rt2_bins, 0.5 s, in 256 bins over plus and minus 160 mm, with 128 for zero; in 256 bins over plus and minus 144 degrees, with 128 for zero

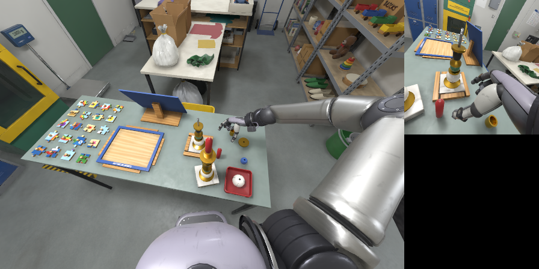R 464 -149 145, -28 42 -87, 82 57 1, 47, tips 13 -1 104, 12 80 105, 6 36 62, -8 34 55. Base. Head -5 57. Camera 121 -9 679, 55 -5 -84, -9 -100 0

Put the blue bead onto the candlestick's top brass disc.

0 82 66 76 128 128 117 107 128 128 128 128 128 128 128 128 128 128 128 128 128 128 128 128 128
